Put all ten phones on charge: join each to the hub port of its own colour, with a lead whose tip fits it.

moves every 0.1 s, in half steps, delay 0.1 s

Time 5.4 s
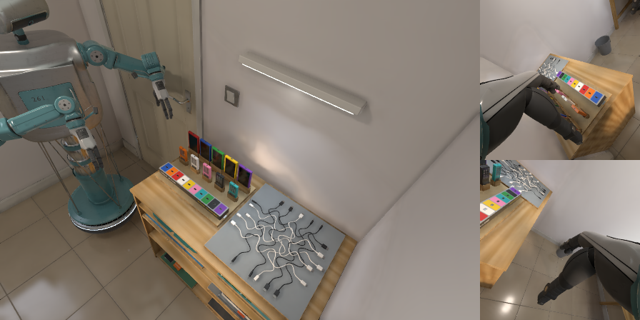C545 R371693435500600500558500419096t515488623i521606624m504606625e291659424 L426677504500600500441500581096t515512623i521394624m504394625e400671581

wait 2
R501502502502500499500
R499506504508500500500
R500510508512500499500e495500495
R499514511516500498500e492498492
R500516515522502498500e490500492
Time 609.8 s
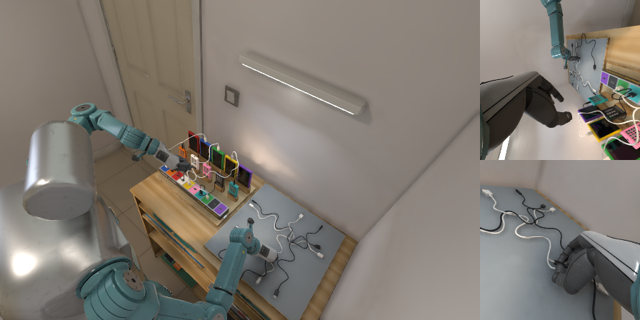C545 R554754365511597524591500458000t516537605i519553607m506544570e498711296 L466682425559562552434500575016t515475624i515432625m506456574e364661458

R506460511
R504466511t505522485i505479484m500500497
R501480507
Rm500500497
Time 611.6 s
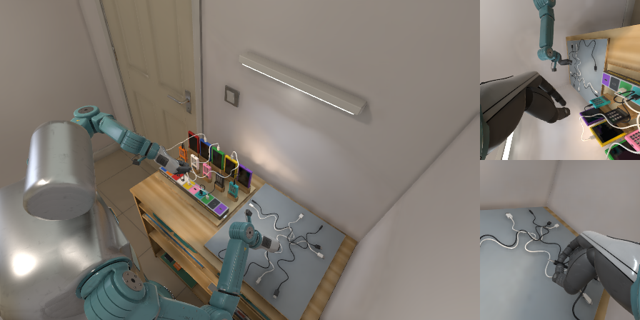C545 R552736368508595530596501473000t516538605i519553607m506545563e503708293 L467685422562559552436500577000t515465624i516444626m506457574e365663458

R483454503503474499500 L505516485503502495500t500492497i501510496m500500498
R480450504503472499500 L506516483503504495500t500501500i499500500m500500501
R478448505503470499500 L507516481504504495500t501495499i501504499m500500499
R477444507501468498500 L508518479505504494500t500499500i500499500m500500497
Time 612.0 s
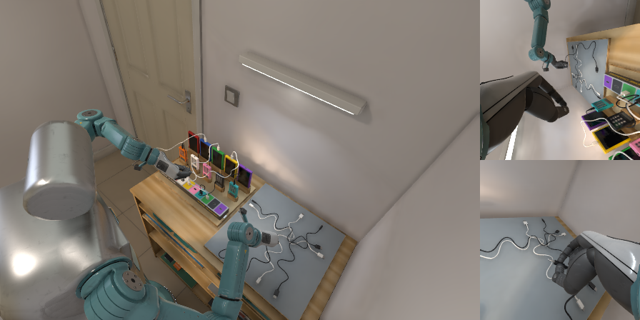C545 R547724369502594533600500496000t516538605i519553607m506545563e506704287 L469688418566555552438501578000t515462623i517448625m506457574e368668457

R477442507501466498500 L508520479503504493500t501494498i501505498
R476442509499464497500e521470483 L506520478503504493500t500502501i499496501m500500502
R474444508497462496500 L506518478505504494500m500500502
R474444508497462496500 L508520477505504494500m500500502
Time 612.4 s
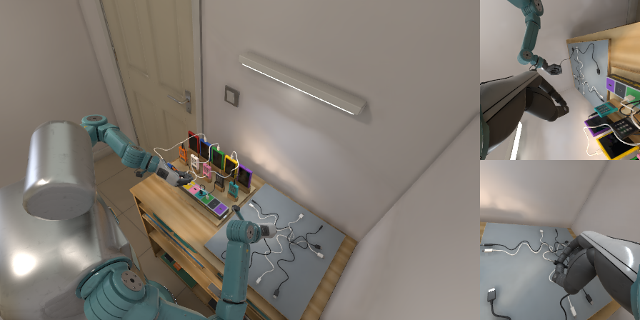C545 R542712371496595532597497522000t516538605i519553607m506545563e510698284 L470692413570549551440502580000t515462624i516446625m506457573e370673456

R473446510496464498500 L508520477503504493500m500500501
R474448512495464497500 L508520477503506493500
R474450512494464495500 L506520478503506493500m500500501
R473450511492464494500 L508520479505504494500
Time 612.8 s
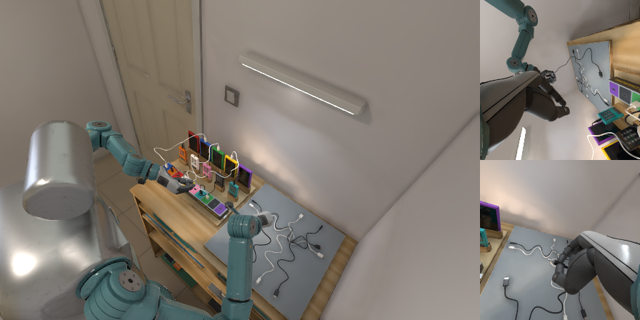C545 R536701373491596526588496548000t516538605i519553607m506545563e514693285 L472696409574544550443502582000t515463624i516444625m506457574e372680454

R473450510491464496500 L508520477505504494500e512522493
R473450510491464496500 L508520477503504493500
R473450511494464495500 L508520479503504493500
R472450509494464495500 L506520478503504493500
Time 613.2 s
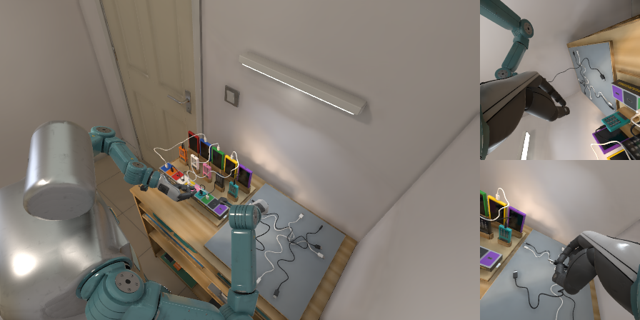C545 R531691374489598518574496567000t516538605i519553607m506545563e517688289 L474700404578539549445503584000t515463624i516444625m506457574e374684452

R472452507494462495500 L508520479505504494500
R474452508494464493500 L508520477505504494500
R475452506495464491500 L508520477503506493500
R474452503495464491500 L507520477503506493500
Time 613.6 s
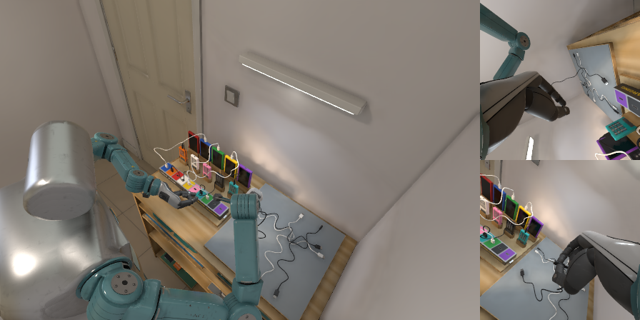C545 R525681376490599511553496585000t516538605i519553607m506545563e520682294 L476704400581534548448502585000t515463624i516444625m506457574e375690449

R475454501495464491500 L508520479505504494500
R475454501497464492500 L508520479505504494500
R476454500498464490500 L508520479503504495500
R477454498500464491500e508464511 L508520479503504495500
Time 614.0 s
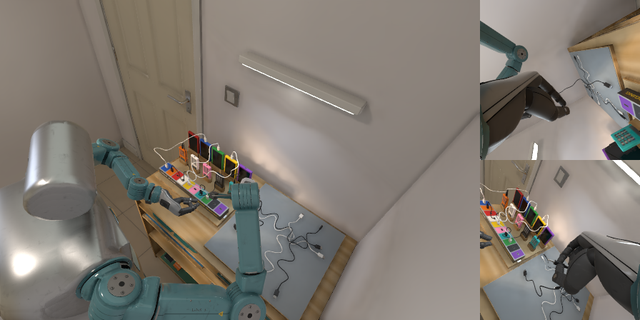C545 R520671376495600506528495596000t516538605i519553607m506545563e522676299 L478708395584528546451502587000t515463624i516444625m506457574e376695446

R476454495500464491500e511456501 L508520477503504493500
R478456494501466489500e508460502 L508520477503504493500
R478456494501466489500 L507520477505506494500
R477456493502464490500e505468509 L506520478505506494500
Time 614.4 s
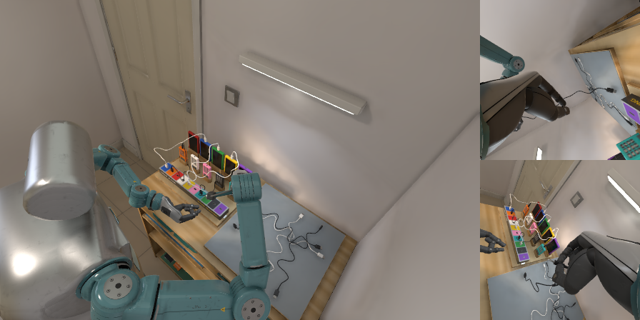C545 R514660375502600506499494600000t516538605i519553607m506545563e524666301 L480712389587522544455502589000t515463624i516444625m506457574e377702441

R477456492503464488500e505462498 L508520479503504493500
R480456491503464488500e504464502 L508520477503504493500
R478456490503464488500e501468512 L508520477503504493500
R477458492502464490500e502464505 L508520479505504494500
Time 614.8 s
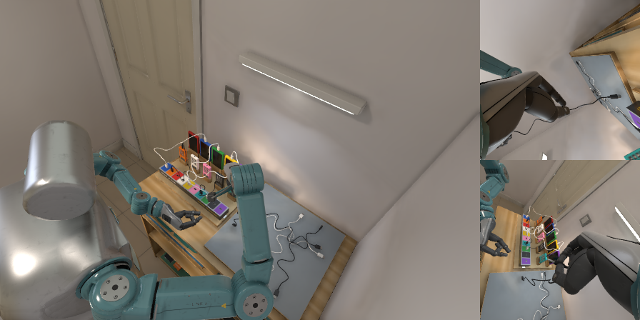C545 R510652373508599509475493597000t516538605i519553607m506545563e525660301 L481716385589517542457502590000t515463624i516444625m506457574e377705438

R479456492502466490500e501460503 L509518480505504494500
R480458491503466488500e500460500 L508520479503504493500
R480460491502468490500e499462502 L507518481503504495500
R482464491502470492500e498468510 L506518483503504495500
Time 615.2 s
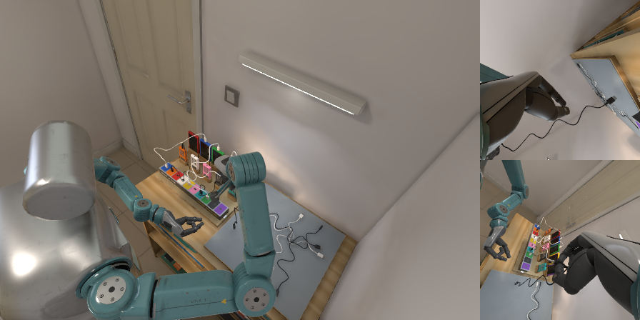C545 R506643372514598514450494587000t516538605i519553607m506545563e525652302 L483720381591511540460501592000t515463624i516444625m506457574e377710433

R485466495502472492500e497474512 L506516483503504495500
R485470495502474492500e497474507 L506514483504504495500
R486472493502478492500e496472503 L504512486
R489476495503480495500e496476503 L505512489502502496500
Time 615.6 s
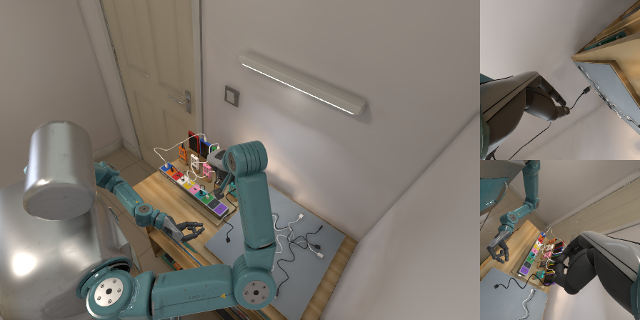C545 R503636370516597518434497575000t516538605i519553607m506545563e524646304 L484723377592507538462500593000t515463624i516444625m506457574e377714429

R491480496503484495500e496478503 L505510489502502496500
R491482496501486494500e496480503 L502508490502502496500
R493484497500488496500e496478498 L501506494
R495488497501490498500e497482496 L503504495501502498500
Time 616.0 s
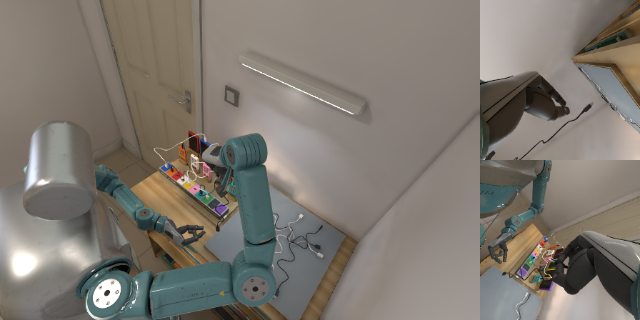C545 R501631369518596521425499566000t516538605i519553607m506545563e523641304 L485725375593504536464500593000t515463624i516444625m506457574e376716426

R496492498501494498500e498490499 L502504496
R498496499501496498500e499498502 L502504496
R498498499t505521486i505479483e500498500
hold
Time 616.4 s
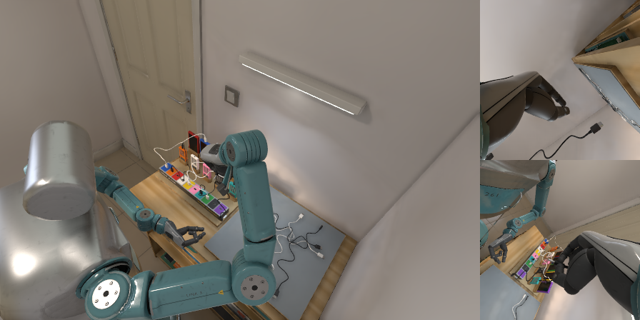C545 R500630369518596523422500563000t516538605i519553607m506545563e523638304 L486726374593504536464500593000t515463624i516444625m506457574e376717425

hold
hold
hold
hold
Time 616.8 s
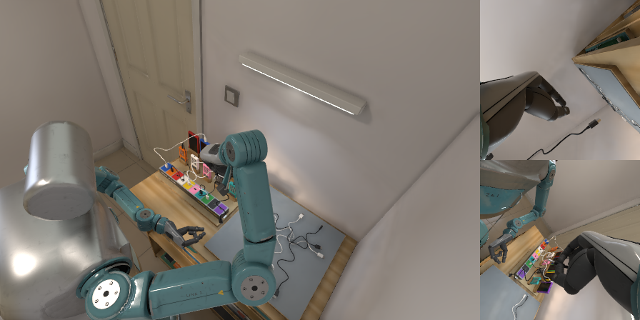C545 R500630369518596523422500563000t516538605i519553607m506545563e523638304 L486726374593504536464500593000t515463624i516444625m506457574e376717425

hold
hold
hold
hold
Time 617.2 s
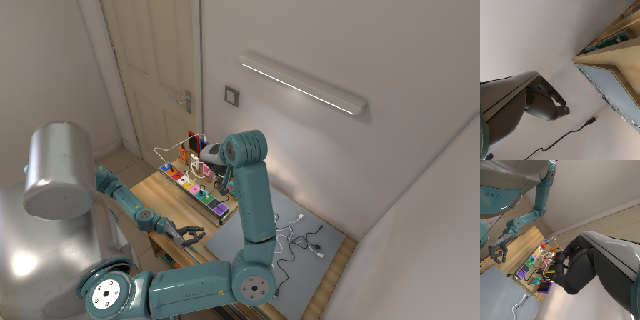C545 R500630369518596523422500563000t516538605i519553607m506545563e523638304 L486726374593504536464500593000t515463624i516444625m506457574e376717425

hold
hold
hold
hold
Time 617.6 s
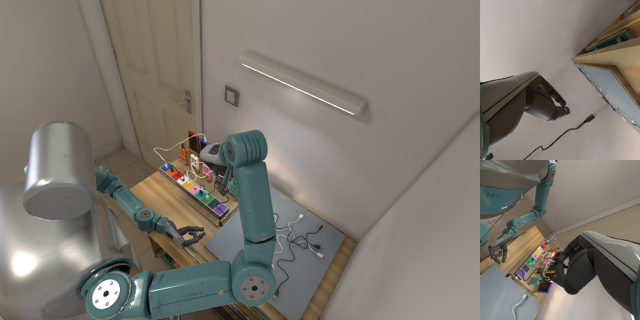C545 R500630369518596523422500563000t516538605i519553607m506545563e523638304 L486726374593504536464500593000t515463624i516444625m506457574e376717425

hold
hold
hold
hold
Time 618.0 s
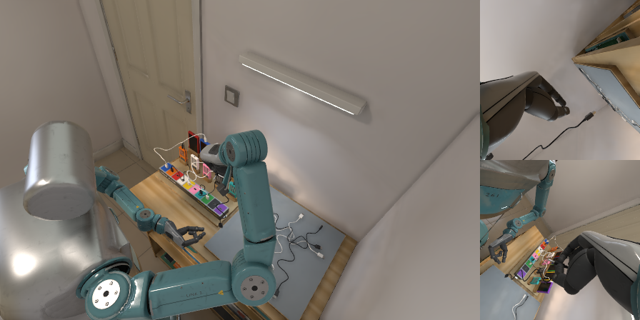C545 R500630369518596523422500563000t516538605i519553607m506545563e523638304 L486726374593504536464500593000t515463624i516444625m506457574e376717425

hold
hold
hold
hold
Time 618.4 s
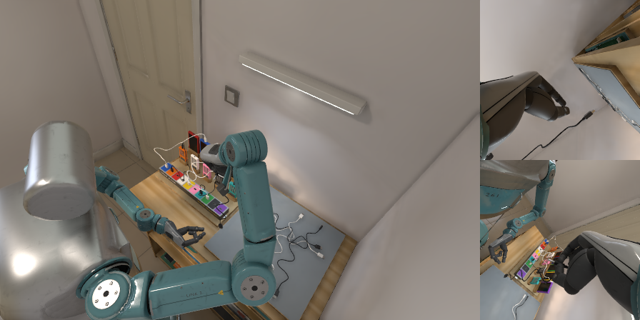C545 R500630369518596523422500563000t516538605i519553607m506545563e523638304 L486726374593504536464500593000t515463624i516444625m506457574e376717425

hold
hold
hold
hold
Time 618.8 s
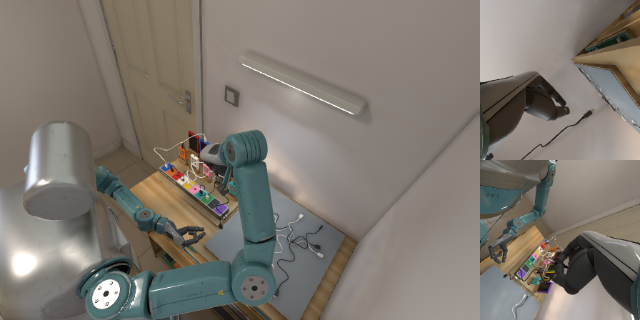C545 R500630369518596523422500563000t516538605i519553607m506545563e523638304 L486726374593504536464500593000t515463624i516444625m506457574e376717425

hold
hold
hold
hold
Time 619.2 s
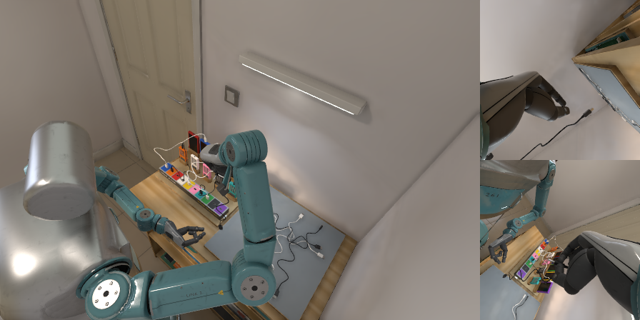C545 R500630369518596523422500563000t516538605i519553607m506545563e523638304 L486726374593504536464500593000t515463624i516444625m506457574e376717425

hold
hold
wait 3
R500502500 L502502501499500502500t500503500i500496500
R499506497 L504502502499502506500t500509500i499491500
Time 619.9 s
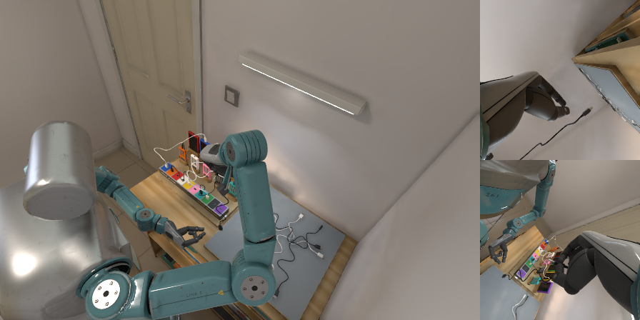C545 R500630369518596523422500563000t516538605i519553607m506545563e523638304 L486726374593504536464500593000t515463624i516444625m506457574e376717425

R498514495 L506504501496504514500t500514500i499486500
R497522492 L510504502495504520500t500517500i499483500
R497528492 L513506501493506525500t500515500i500484500
R496532489 L515508501492508532500i500490500
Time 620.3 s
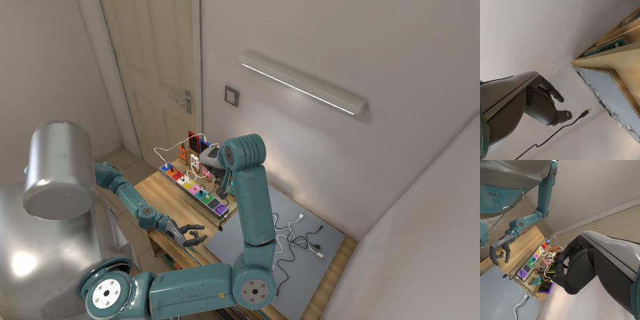C545 R499632368518596523422500563000t516538605i519553607m506545563e524640302 L487727375593513534466499594017t515476625i515431625m506457574e381713429

R496534489 L516510503491508533500
R498534490 L516510503491508533500
R497530492 L516510503491508533500t500501500
R498526495 L519510502491508533500
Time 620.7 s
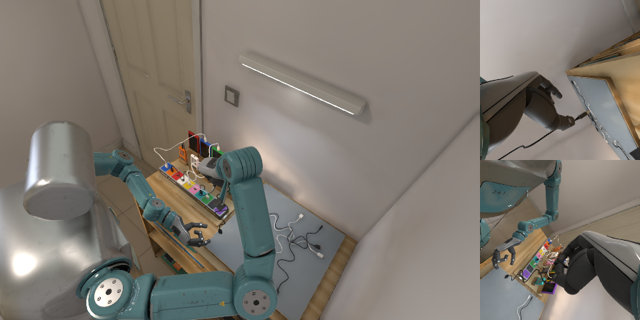C545 R499640366518596523422500563000t516538605i519553607m506545563e525646298 L490730375589536527472498596031t515485625i515421625m506457574e393701438

R499524497 L519510502490508535500
R501524498 L518510504490508535500
R500522500 L516510503491508533500
R500520500 L517510501491508533500
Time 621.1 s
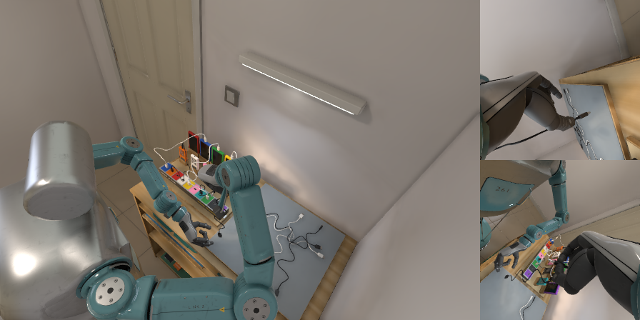C545 R499645365518596523422500563000t516538605i519553607m506545563e525649295 L493733375579558519478498598032t515486625i515421625m506457574e405685442

R500516500 L516508503493506530500
R500514500 L514506502493504523500
R500510500 L508504502494504517500
R500506500i505479482 L505502503497502512500
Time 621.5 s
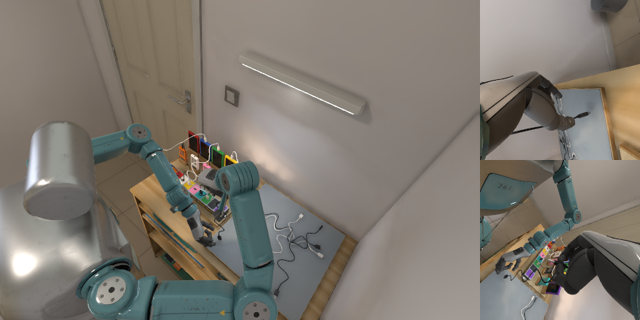C545 R499649365518596523422500563000t516538605i519553607m506545563e525652294 L496735375566574512483499599032t515486625i515421625m506457574e417667440

hold
L500502500499500502500
hold
hold
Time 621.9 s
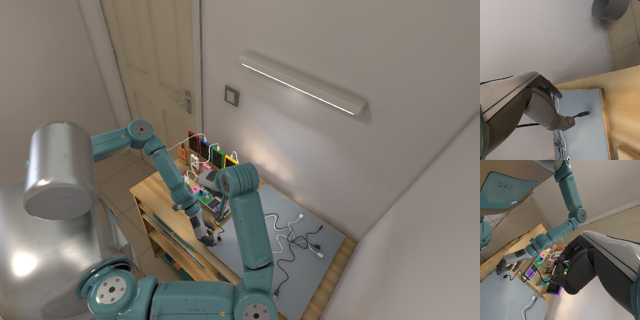C545 R499650365518596523422500563000t516538605i519553607m506545563e525652294 L497736376563577510484500599032t515486625i515421625m506457574e420661438

L501500498
hold
hold
hold
L499502497501496498500t500495500i500505500
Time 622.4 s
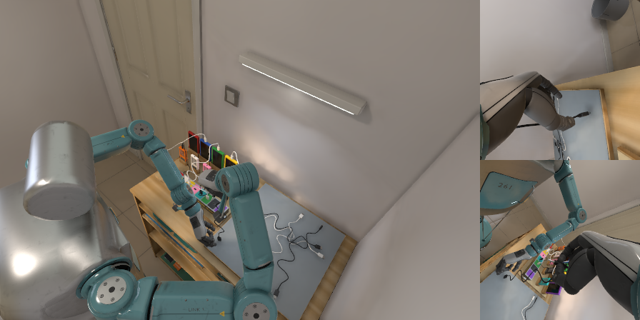C545 R499650365518596523422500563000t516538605i519553607m506545563e525652294 L497736375562577510484500599032t515486625i515421625m506457574e421661438

L499504497504490497500
L501508498504484495500t500495500i500505500
L503510499506476492500t500496500i500505500
L504512497507470490500t500496500i500505500
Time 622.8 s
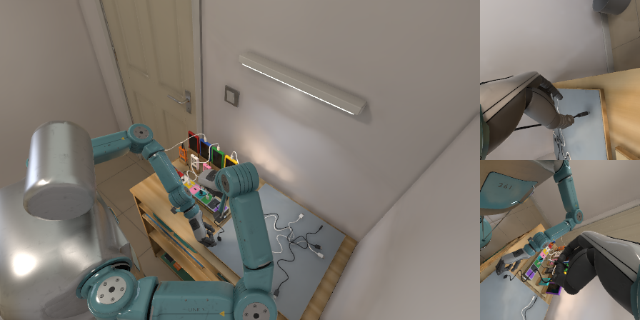C545 R498649365518596523422500563000t516538605i519553607m506545563e525652294 L497736375563576516477499597025t515481625i515425625m506457574e418668439

L505514498510468489500t500500499i500501500
L506514496510466489500t500489498i501511498m500500499
L504514495508466488500t500498500i500501500m499500500
L504514495509468486500t500492499i500508499m500500499
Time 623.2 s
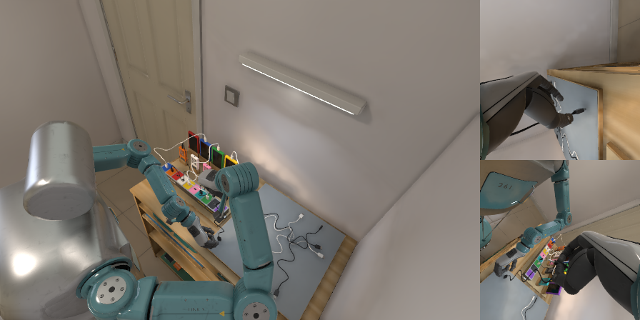C545 R498649365518596523422500563000t516538605i519553607m506545563e525652294 L498739375562570535456495589018t515477624i516431625m506457574e414686434

L504514495510468487500t500503501i499496501m500500501e501548456
L504514495510468489500
L506514496510468489500
L506514496510468489500
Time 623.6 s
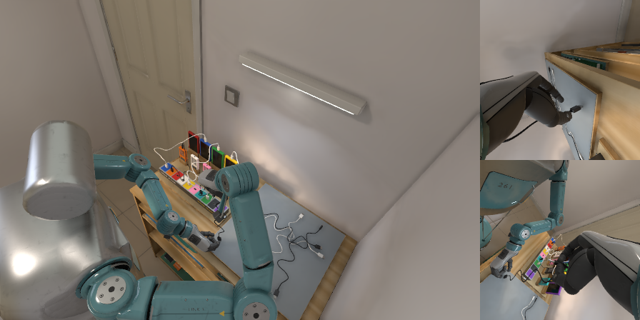C545 R498649365518596523422500563000t516538605i519553607m506545563e525652294 L499742375557562553435495576015t515475624i515432625m506457574e413697425

L506514496510466489500
L506514496508466488500e503538437
L506514496508468488500e497542432
L507512499509472491500e492538432
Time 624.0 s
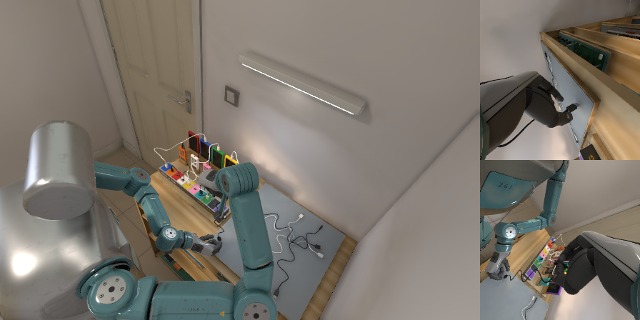C545 R499650365518596523422500563000t516538605i519553607m506545563e525652294 L500745375545553572416497555018t515476624i515431626m506457575e414708409

L507512503508474493500e493530439
L508510511505482494500e496516461
L508508515504490495500e501506483
L507506514
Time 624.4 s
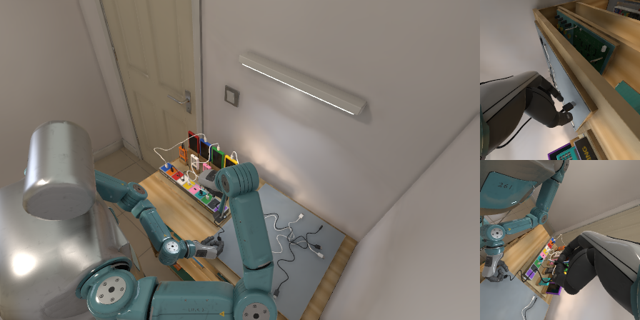C545 R499650365518596523422500563000t516538605i519553607m506545563e525652294 L501747377536548580409499541018t515476624i515431626m506457575e413712401

L504504511500498500500
L503500508
L501500503
hold
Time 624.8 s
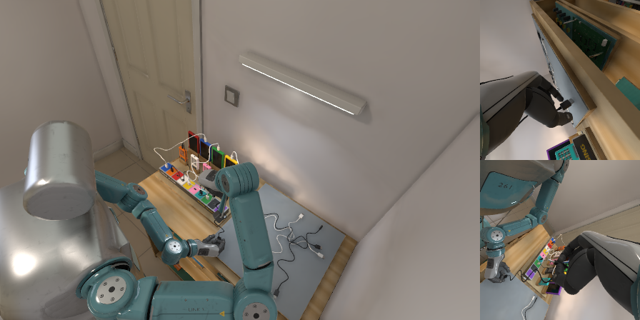C545 R499649365518596523422500563000t516538605i519553607m506545563e525652294 L502747379534547581408500539018t515476624i515431626m506457575e414712401

hold
Lt500494500i500506500
hold
Lt500494500i500506500
Lt500495500i501506500
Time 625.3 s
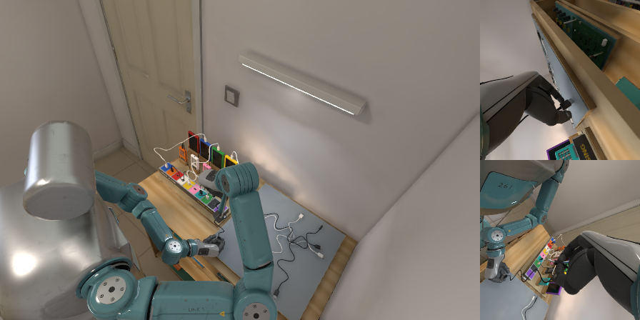C545 R499649365518596523422500563000t516538605i519553607m506545563e525652294 L502748379534547581408500539009t515471625i515436626m506457575e414712401

Lt500496500i501506500
Lt500496500i501506500
Lt500498499i500504499
Lt500494498i501507497m500500498
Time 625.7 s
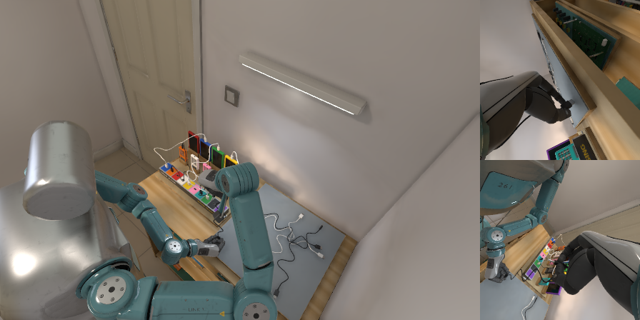C545 R499649365518596523422500563000t516538605i519553607m506545563e525652294 L502747379534547581408500539006t515468625i516439626m506457575e414712401

Lt500490497i501510496m500500497
Rt504521487 Lt501489497m500500497
Lt502488496i501509497m500500497
Lt502489497m500500497
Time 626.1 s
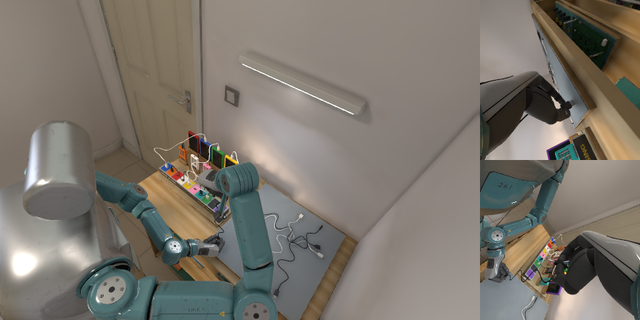C545 R499650365518596523422500563000t515538605i519553607m506545563e525652294 L502748379534547581408500539004t514468624i516441625m506456572e414712401

Lm500500497
Lm500500497
hold
L500498500500502500500t503483494i503516494m500500497
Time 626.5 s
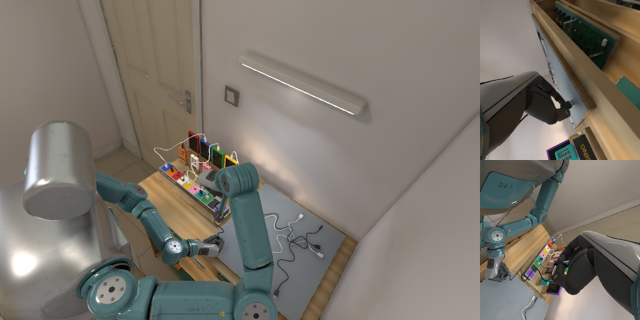C545 R499650365518596523422500563000t514538605i519553607m506545563e525652294 L502748379534547581408500539004t515468624i516441625m506456568e414712401

L501494498500506500500t504475490i504523490m500500497
L499486497500512500500t504474490i504524490m500500497
L498476495500520500500i503524489m500500497
L495468496500528500500m500499498e479500539
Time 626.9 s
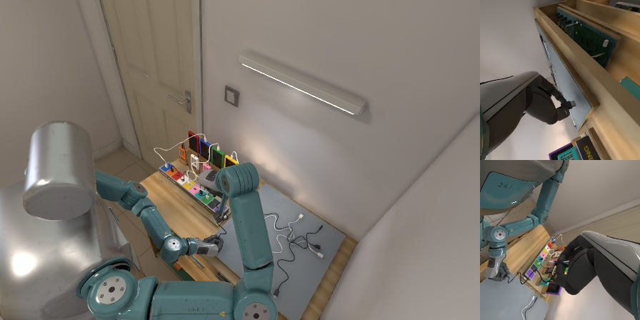C545 R499650365518596523422500563000t514538605i519553607m506545563e525652294 L502745378539547579411500545002t513466624i519442625m506456565e413712403

L498462495500534500500t507476491e476498546
L498458495500534500500
L497454496500534500500
L492450503497532501500
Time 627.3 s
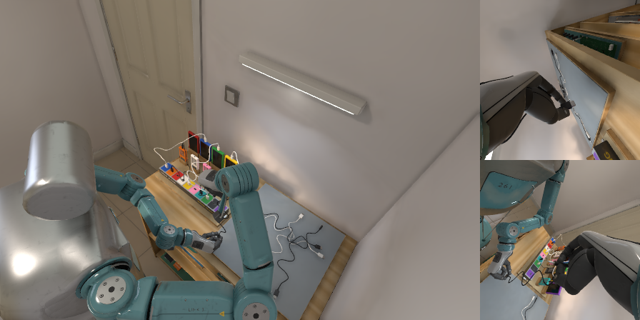C545 R498650365518596523422500563000t514538605i519553607m506545563e525652294 L502737377557547567424499565003t514466624i517442625m506455563e409710413

L486442511496526503500
L481430522496516505500
L476420533492506507500e496448560
L471414542491502509500
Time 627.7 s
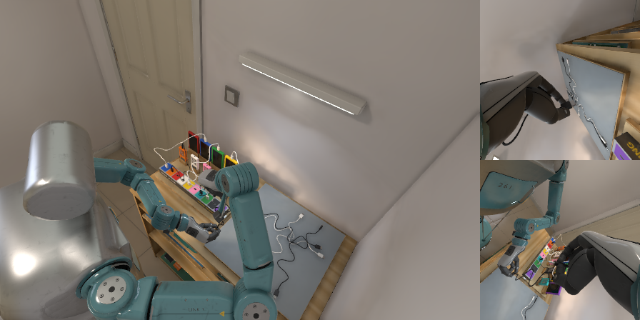C545 R498649365518596523422500563000t514538605i519553607m506545563e525652294 L499724379566550556435500576003t515466624i517442625m506455563e407703426

L469412547491498509500
L470416545493496510500t506475490
L473424538493496510500
L479442530494498508500
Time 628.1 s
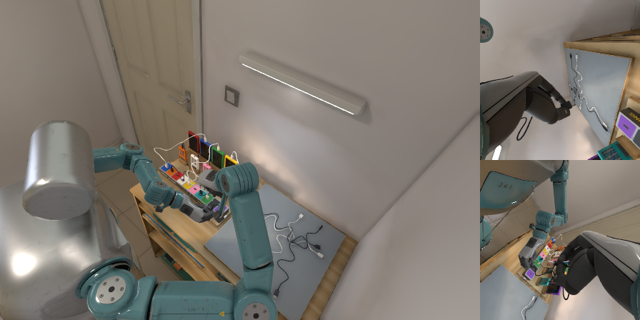C545 R498650365518596523422500563000t514538605i519553607m506545563e525652294 L492706389562558553435500576003t515466624i517442625m506455563e406691437

L486462520496498505500
L492478512
L497490505
hold
